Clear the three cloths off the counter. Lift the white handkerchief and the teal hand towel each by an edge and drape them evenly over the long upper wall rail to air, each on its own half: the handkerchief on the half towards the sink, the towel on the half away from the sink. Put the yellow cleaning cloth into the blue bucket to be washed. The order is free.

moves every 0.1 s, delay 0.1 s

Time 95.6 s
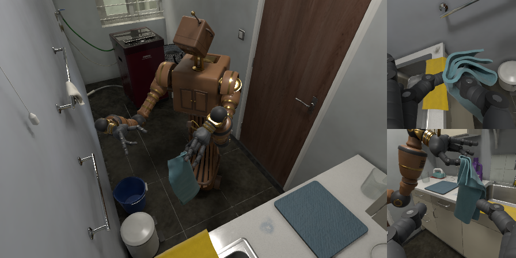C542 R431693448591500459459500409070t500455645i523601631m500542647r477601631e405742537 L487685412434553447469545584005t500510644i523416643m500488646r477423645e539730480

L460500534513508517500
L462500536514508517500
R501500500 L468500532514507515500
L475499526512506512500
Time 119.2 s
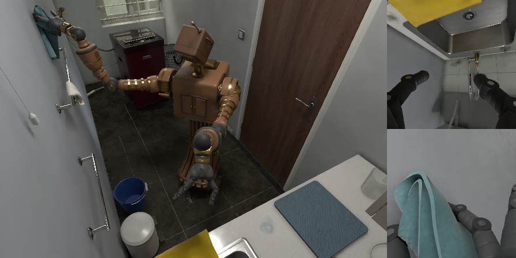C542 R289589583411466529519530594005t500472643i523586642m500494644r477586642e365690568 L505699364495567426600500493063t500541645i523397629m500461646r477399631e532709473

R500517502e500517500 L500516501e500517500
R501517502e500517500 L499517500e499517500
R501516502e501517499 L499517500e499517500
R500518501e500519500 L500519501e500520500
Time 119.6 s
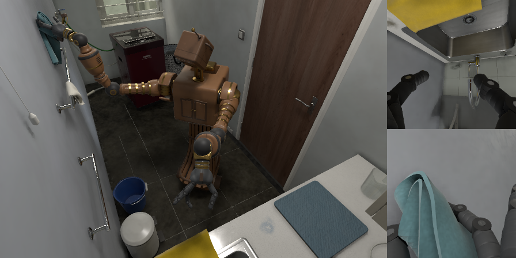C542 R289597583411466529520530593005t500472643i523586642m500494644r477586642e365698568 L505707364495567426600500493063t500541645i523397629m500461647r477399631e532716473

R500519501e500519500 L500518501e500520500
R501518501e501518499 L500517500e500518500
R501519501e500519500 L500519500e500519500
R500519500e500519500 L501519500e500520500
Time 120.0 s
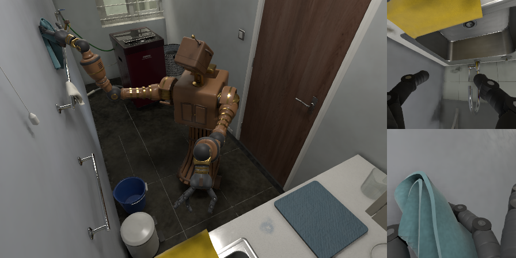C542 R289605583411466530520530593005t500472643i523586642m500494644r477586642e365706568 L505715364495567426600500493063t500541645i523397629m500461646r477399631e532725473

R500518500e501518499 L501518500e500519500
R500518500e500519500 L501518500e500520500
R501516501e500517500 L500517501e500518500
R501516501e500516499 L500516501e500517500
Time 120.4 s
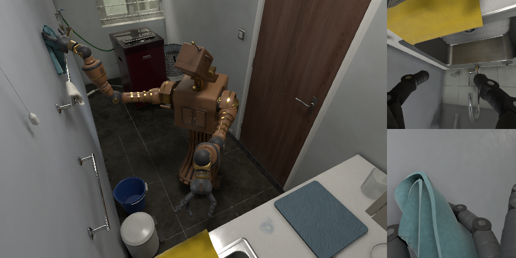C542 R289614583411466530520530593005t500472643i523586642m500494644r477586642e365715568 L505724364495567426600500493063t500541645i523397629m500461646r477399631e532734473

R501518501e500518499 L500517501e500518500
R501518502e500519500 L501518501e500519500
R500518501e500518500 L500518500e500519500
R499518500e500518499 L499518499e500517500
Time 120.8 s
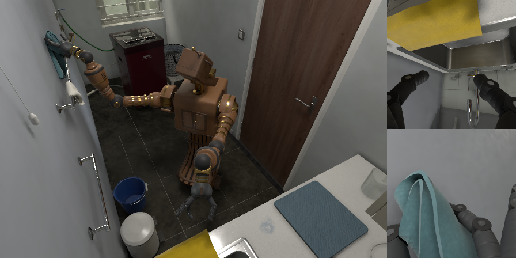C542 R289622583411466529519530593005t500472643i523586642m500494644r477586642e365723568 L506732364495567426600500493063t500541645i523397629m500461646r477399631e532742473

R500518501e501518499 L499518499e500517500
R501519501e500519500 L500519500e500519500
R501519501e500519500 L500519501e500521500
R500517500e501517499 L500518501e500519500
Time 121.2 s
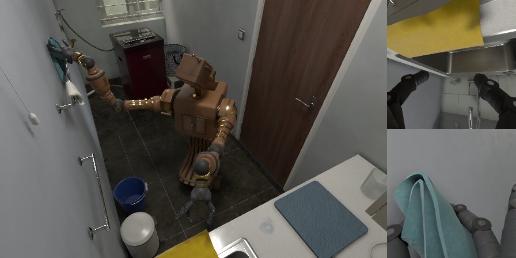C542 R289630583411466530520530593005t500472643i523586642m500494644r477586642e365731568 L505741364495567426600500493063t500541645i523397629m500461647r477399631e532750473

R500514499e502514496 L502514501e501517500
R501510500e503510495 L502509501e501512499
R501505500e502505497 L501505500
Re500502499
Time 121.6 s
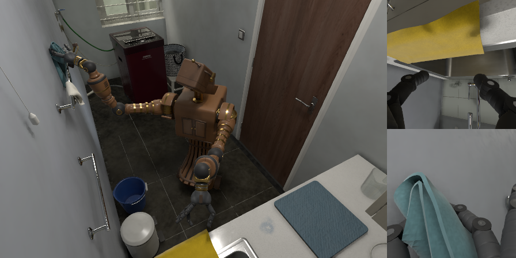C542 R289636583411466530520530593005t500472643i523586642m500494644r477586642e366738567 L505747364495567426600500493063t500541645i523397629m500461647r477399631e532757473

hold
hold
hold
hold
hold
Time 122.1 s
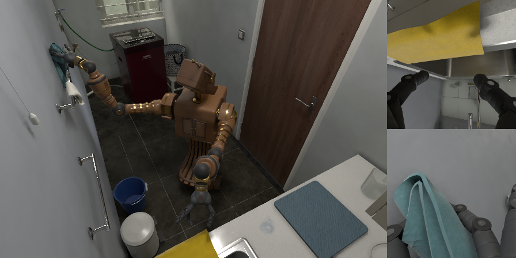C542 R289636583411466530520530593005t500472643i523586642m500494644r477586642e366738567 L505747364495567426600500493063t500541645i523397629m500461647r477399631e532757473

R514501506497503500500
R527502511495506501500
R531504512494508502500
R530506512493508502500
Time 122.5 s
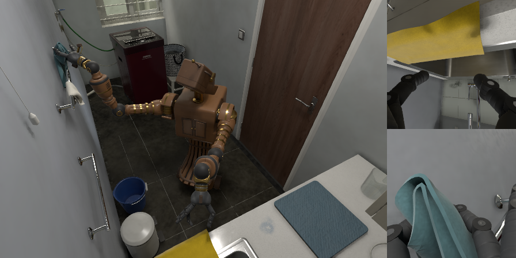C542 R296637586413466536525534591005t500472643i523586642m500494644r477586642e366740566 L505747364495567426600500493063t500541645i523397629m500461647r477399631e532757473

R528510512492508504500
R527514511491508506500
R522518509490508508500
R517520508489508509500
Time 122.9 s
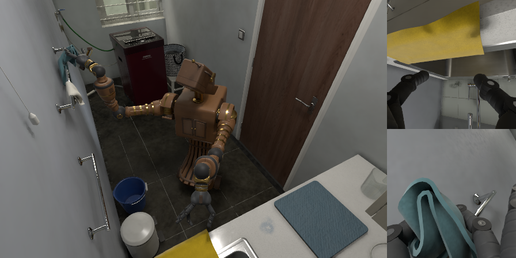C542 R309643591421465550532547582005t500472643i523586642m500494644r477586642e365746568 L505747364495567426600500493063t500541645i523397629m500461646r477399631e532757473

R512522506489507509500
R508524503489506510500
R504525501489505511500
R501523501490504510500
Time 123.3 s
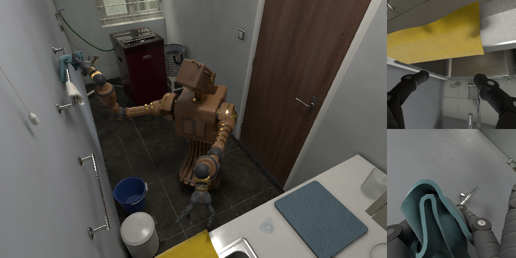C542 R314653593432463563530565570005t500472643i523586642m500494644r477586642e362756577 L505747364495567426600500493063t500541645i523397629m500461646r477399631e532757473

R500514501494502506500
hold
hold
R500500500499500499500
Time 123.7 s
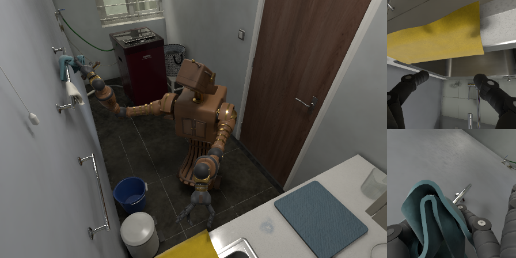C542 R314658593437463568526572564005t500472643i523586642m500494644r477586642e361760583 L505747364495567426600500493063t500541645i523397629m500461647r477399631e532757473

hold
R500500501
L500499501
L501500500
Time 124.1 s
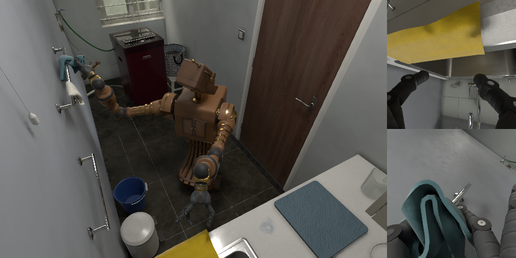C542 R314658594436464568527572564005t500472643i523586642m500494644r477586642e361760583 L505747364495567426600500493063t500541645i523397629m500461647r477399631e532757473

hold
hold
hold
L500500500
L500500500
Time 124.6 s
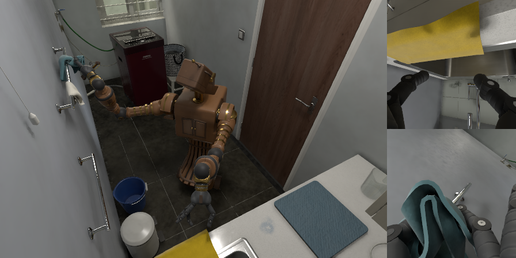C542 R314658593436464568527572564005t500472643i523586642m500494644r477586642e361760582 L505747364495567426600500493063t500541645i523397629m500461646r477399631e532757473

Ri500503498m500477482r500503498 L499500501
Rt500505500i500507495m500495494r500507495
Rt500490502i500508495m500530503r500508495 L500499500
R500500500t500480502i500513490m500550502r500513490
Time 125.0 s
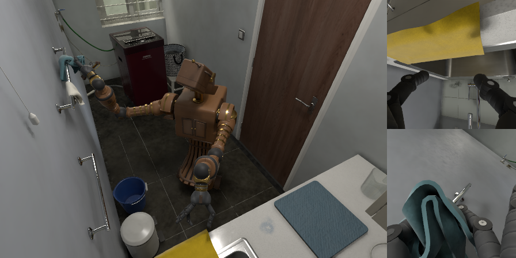C542 R314658593436464568527572564007t500472643i523588640m500496645r477588640e361760582 L505747364495567426600500493063t500541645i523397629m500461646r477399631e532758473

Rt500478501i500510492m500550501r500510492
Rt500480500m500533499
Rt500490500i500505495m500513499r500505495
Rt500498500
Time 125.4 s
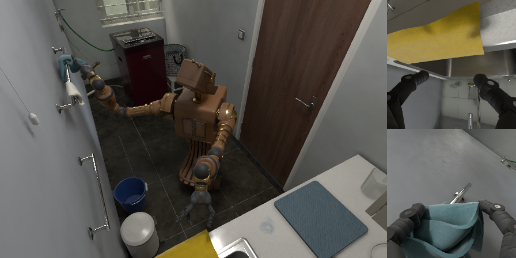C542 R314658593436464568527572564078t500451645i523599632m500546646r477599632e361760582 L505747364495567426600500493063t500541645i523397629m500461646r477399631e532757473

hold
Ri500502499
Rt500502500
hold
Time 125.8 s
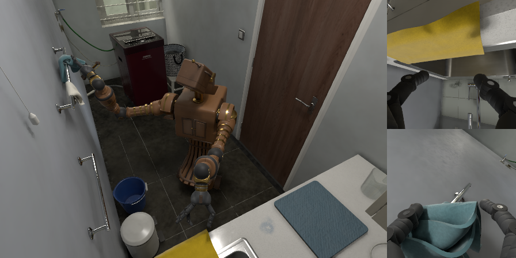C542 R314658593436464568527572564079t500450645i523603629m500547647r477602629e361760582 L505747364495567426600500493063t500541645i523397629m500461646r477399631e532757473

hold
hold
hold
hold
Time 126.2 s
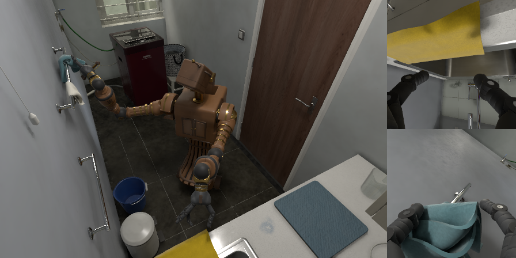C542 R314658593436464568527572564079t500451645i523603629m500547647r477602629e361760582 L505747364495567426600500493063t500541645i523397629m500461646r477399631e532757473

hold
R500499501 L501499501
hold
hold
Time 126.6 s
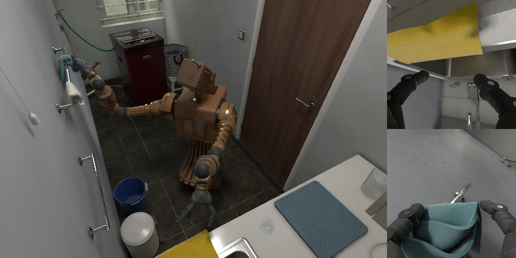C542 R314658593436464568527572564079t500451645i523603629m500547647r477602629e362760582 L506747364495567426600500493063t500541645i523397629m500461647r477399631e532757473

R500500501 L498500500
hold
hold
hold
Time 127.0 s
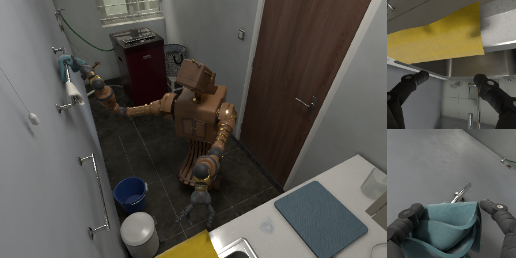C542 R314658593436464568527572564079t500451645i523603629m500547647r477602629e361760582 L505747364495567426600500493063t500541645i523397629m500461646r477399631e532757473

L502499500
L502499501
hold
hold
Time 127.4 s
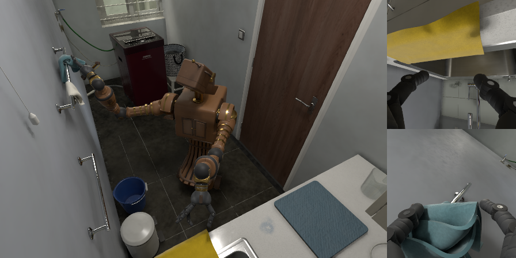C542 R314658593436464568527572564079t500451645i523603629m500547647r477602629e361760582 L505747364495567426600500493063t500541645i523397629m500461646r477399631e532757473

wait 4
Rt500491500m500509500
Rt500489500m500511500
hold
hold
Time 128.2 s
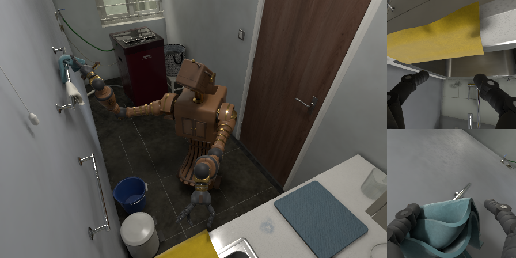C542 R314658593436464568527572564094t500444645i523603629m500555647r477602629e361760582 L505747364495567426600500493063t500541645i523397629m500461647r477399631e532758473

hold
hold
hold
hold
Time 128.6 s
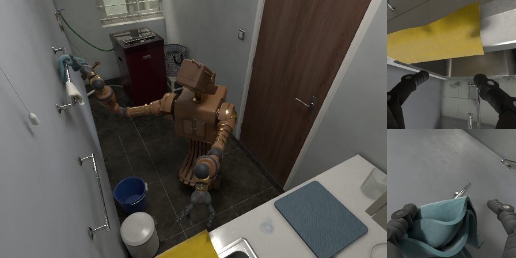C542 R314658593436464568527572564100t500441645i523603629m500558647r477602629e361760582 L505747364495567426600500493063t500541645i523397629m500461646r477399631e532758473

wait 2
Rt500506500m500495500
hold
Rm500495500
Rm500495500
Rm500495500
Rt500502500m500495500
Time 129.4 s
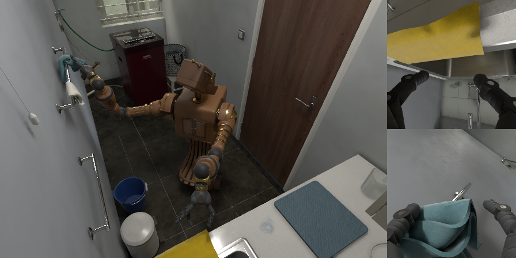C542 R314658593436464568527572564087t500446645i523603629m500551647r477602629e361760582 L505747364495567426600500493063t500541645i523397629m500461647r477399631e532758473

Rt500503500m500495500
Rt500504500m500495500
Rt500504500m500495500
Rt500504500m500495500
Rt500504500m500495500
Rt500504500m500495500
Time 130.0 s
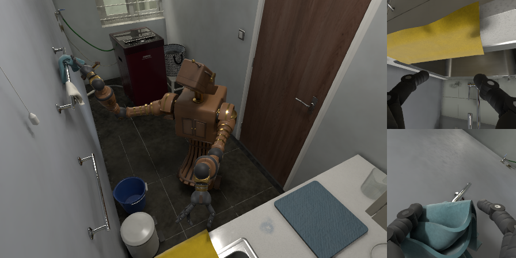C542 R314658593436464568527572564075t500450645i523603629m500543647r477602629e361760582 L505747364495567426600500493063t500541645i523397629m500461646r477399631e532758473

Rt500504500m500495500
Rt500504500m500495500
Rt500504500m500495500
Rt500504500m500495500
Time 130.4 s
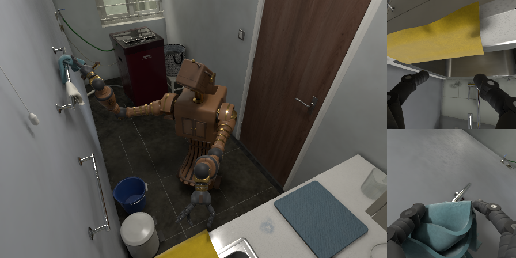C542 R314658593436464568527572564066t500454645i523603629m500538647r477602629e361760582 L505747364495567426600500493063t500541645i523397629m500461647r477399631e532758473

Rt500505500m500495500
Rt500505500m500495500
Rt500505500m500495500
Rt500505500m500495500
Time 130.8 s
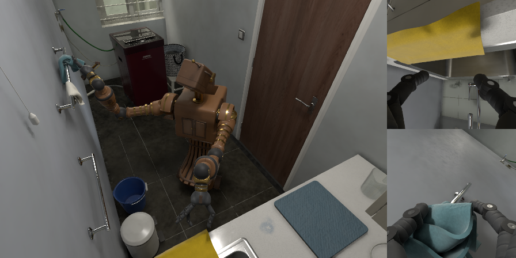C542 R314658593436464568527572564056t500459645i523603629m500532647r477602629e361760582 L505747364495567426600500493063t500541645i523397629m500461647r477399631e532758473

Rt500505500m500495500 L500499500
Rt500505500m500495500 L501500499
Rt500505500m500495500 L502500500
Rt500505500m500495500
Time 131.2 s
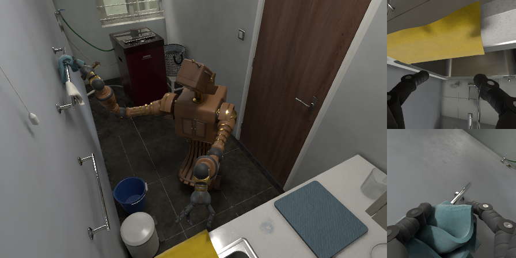C542 R314658593436464568527572564045t500464645i523603629m500526647r477602629e362760582 L505747364495567426600500493063t500541645i523397629m500461646r477399631e531757473

Rt500505500m500495500
Rt500505500m500495500
Rt500505500m500495500
Rt500505500m500495500 L499500500
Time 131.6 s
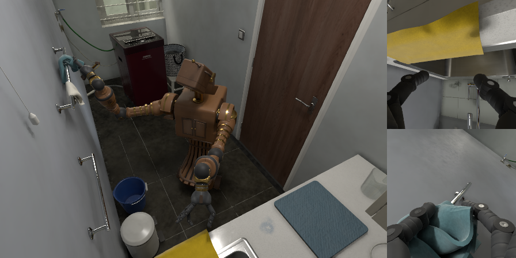C542 R314658593436464568527572564035t500469645i523603629m500521647r477602629e362760582 L505747364495567426600500493063t500541645i523397629m500461646r477399631e532758473

Rt500505500m500495500
Rt500506500m500495500
Rt500506500m500495500
Rt500505500m500495500
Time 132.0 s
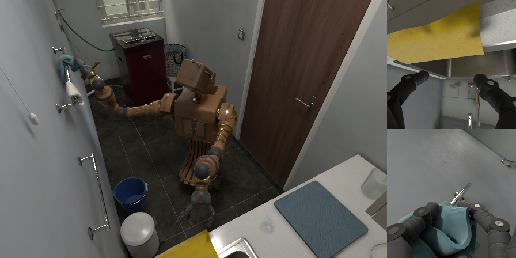C542 R314658593436464568527572564023t500474645i523603629m500515647r477602629e361760582 L505747364495567426600500493063t500541645i523397629m500461646r477399631e532758473

Rt500506500m500495500
Rt500505500m500495500
Rt500505500m500494500
Rt500506500m500494500
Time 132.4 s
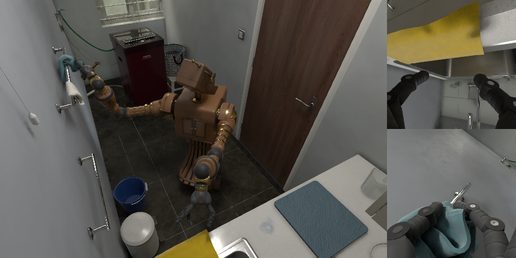C542 R314658593436464568527572564012t500480645i523603629m500510647r477602629e361760582 L505747364495567426600500493063t500541645i523397629m500461647r477399631e532758473

Rt500506500m500494500
Rt500506500m500494500
Rt500506500m500494500
Rt500506499m500495499 L500499501
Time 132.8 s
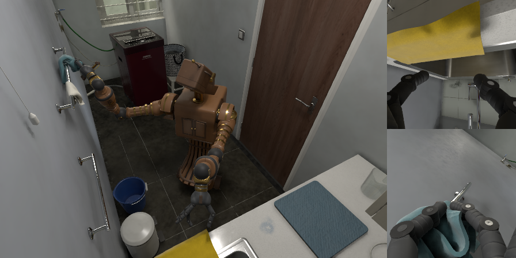C542 R314658593436464568527572564003t500485646i523603629m500505648r477602629e361760582 L505747364495567426600500493063t500541645i523397629m500461646r477399631e532758473

Rt500507499
Rt500507497m500489495 L500499500
Rt500515493i500497503m500476487r500498502 L498500499
Rt500523488i500494505m500466478r500496503
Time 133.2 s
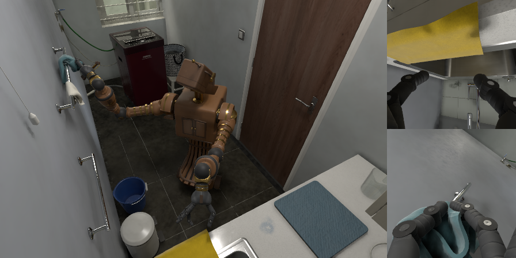C542 R314658593436464568527572564001t500486646i523603629m500505648r477602629e361760582 L505747364495567426600500493063t500541645i523397629m500461647r477399631e532757473

Rt500525487i500492506m500464475r500494505
Ri500494505r500494505
Ri500494505m500465476r500494505
Ri500493505r500493505 L502500501
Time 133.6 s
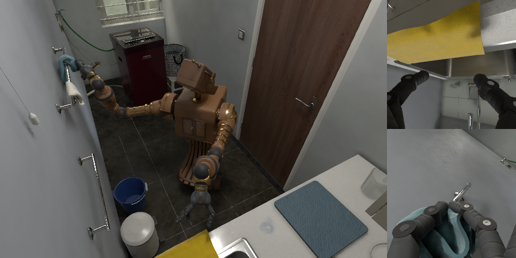C542 R314658593436464568527572564000t500487646i523595635m500503648r477596634e361760582 L505747364495567426600500493063t500541645i523397629m500461646r477399631e532757473

Ri500494504r500493504
Rr500493504
Ri500496502r500493504 L500499500
Ri500495503
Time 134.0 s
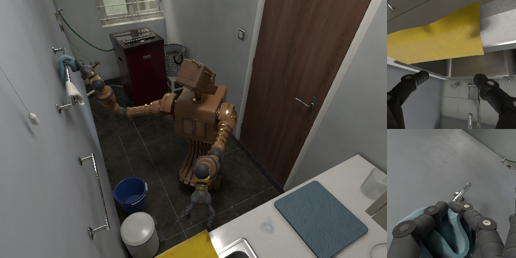C542 R314658593436464568527572564000t500487646i523589640m500503648r477588639e361760582 L505747364495567426600500493063t500541645i523397629m500461646r477399631e532758473

Ri500495503r500495503
Ri500495502r500496503
Rt500516492i500500499m500475484r500500501
Rt500493499i500510493m500506498r500510494
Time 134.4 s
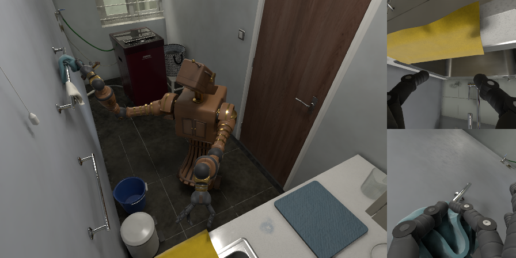C542 R314658593436464568527572564000t500487646i523582643m500503648r477583643e361760582 L505747364495567426600500493063t500541645i523397629m500461646r477399631e532757473

Rt500472500i500516490m500531500r500515490
Rt500465500i500514491m500539500r500513491
Rt500468499i500510492m500539500r500511492
Rt500481499i500507494r500507494
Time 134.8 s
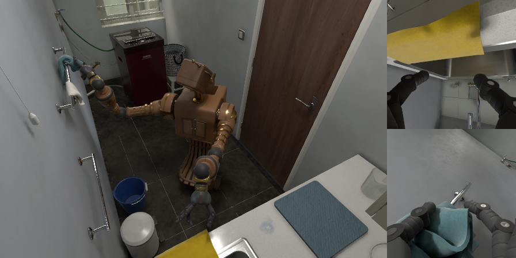C542 R314658593436464568527572564051t500463646i523597634m500532648r477597634e361760582 L505747364495567426600500493063t500541645i523397629m500461647r477399631e532757473

Rt500491499
hold
Rt500499500m500501500
hold
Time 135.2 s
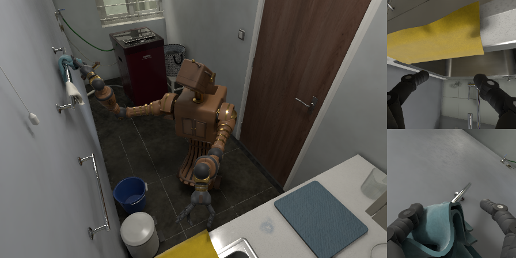C542 R314658593436464568527572564080t500450645i523603629m500548647r477602629e361760582 L505747364495567426600500493063t500541645i523397629m500461647r477399631e532757473

hold
hold
hold
hold
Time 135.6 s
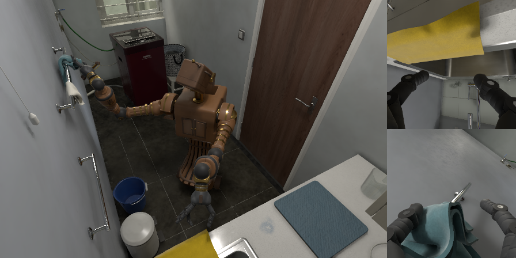C542 R314658593436464568527572564080t500450645i523603629m500548647r477602629e361760582 L505747364495567426600500493063t500541645i523397629m500461646r477399631e532757473

hold
hold
hold
hold
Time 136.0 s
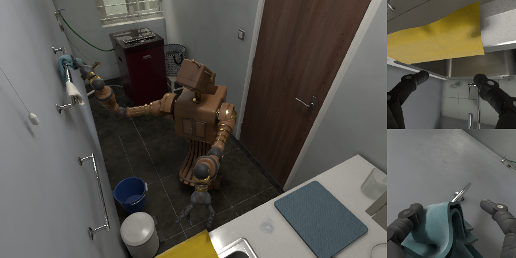C542 R314658593436464568527572564080t500450645i523603629m500548647r477602629e361760582 L505747364495567426600500493063t500541645i523397629m500461646r477399631e532757473

hold
hold
hold
hold
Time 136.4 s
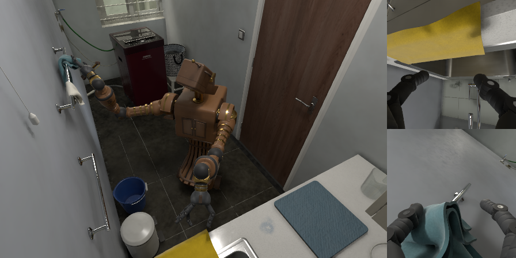C542 R314658593436464568527572564080t500450645i523603629m500548647r477602629e361760583 L505747364495567426600500493063t500541645i523397629m500461647r477399631e531757473

hold
R499503496t500505500m500495500
R497507492
R497508493m500495500 L500500500
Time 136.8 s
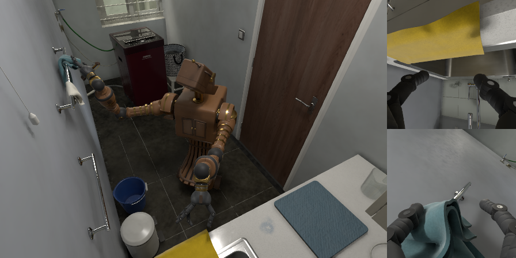C542 R313659592436464568527572564076t500452645i523603629m500546647r477602629e361760582 L505747364495567426600500493063t500541645i523397629m500461647r477399631e532757473

R497507494m500495500
R498503496t500502500m500495500
R499500497m500495500
R499498498t500497500m500495500
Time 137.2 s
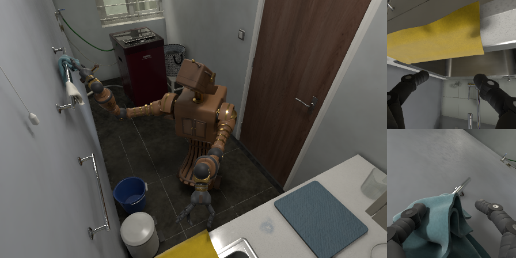C542 R312662589436464568527572564068t500455645i523603629m500540647r477602629e362762582 L505747364495567426600500493063t500541645i523397629m500461646r477399631e532757473

R499498499m500495500
Rm500495500
R500499500m500495500
Rm500495500
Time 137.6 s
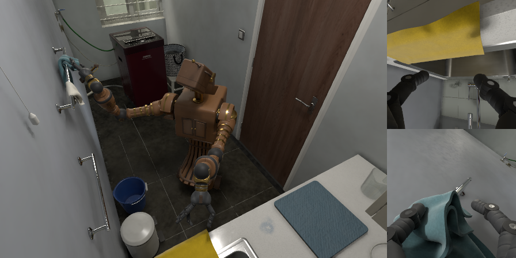C542 R312661589436464568527572564064t500453645i523603629m500535647r477602629e362761580 L505747364495567426600500493063t500541645i523397629m500461646r477399631e532757473

Rm500495500
Rm500495500
Rm500495500
Rm500495500
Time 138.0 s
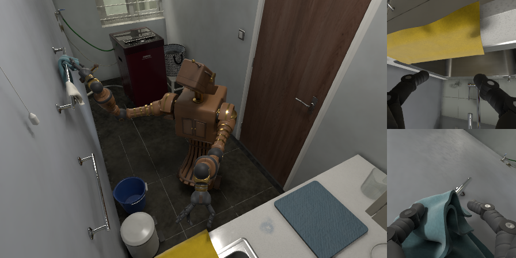C542 R312661589436464568527572564059t500452645i523603629m500529647r477602629e362761580 L505747364495567426600500493063t500541645i523397629m500461647r477399631e532757473

Rm500495500
Rm500495500
Rm500495500
R500500500m500495500 L500499500
